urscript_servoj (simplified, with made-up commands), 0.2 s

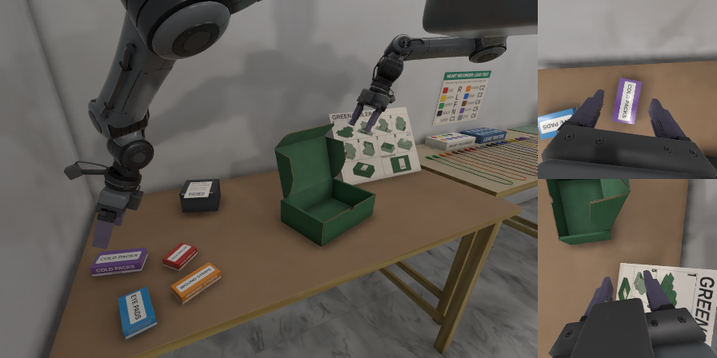R joints 28 61 -48 123 -65 -22 38, 373 -202 245, 18 37 -91, 98 0 19, 56. L joints 38 62 -66 63 -43 -29 -42, 470 635 112, 20 37 -91, 87 -49 -1, 79. Torso joints 618. Base. Camera -149 661 461, 71 -57 -41, -64 -77 -1
right: servoj([0.4821, 1.0660, -0.8350, 2.1470, -1.1352, -0.3861, 0.6629])
right: rq_move(104)
left: servoj([0.6690, 1.0775, -1.1517, 1.0954, -0.7509, -0.5046, -0.7268])
left: rq_move(42)
set_torso([0.618])
set_base([0.000, 0.000, 0.0000])

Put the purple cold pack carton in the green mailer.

right: servoj([0.4818, 1.0680, -0.8343, 2.1474, -1.1351, -0.3849, 0.6624])
left: servoj([0.6610, 1.0290, -1.1651, 1.0242, -0.7076, -0.4894, -0.7567])
set_base([0.000, 0.000, -0.0001])
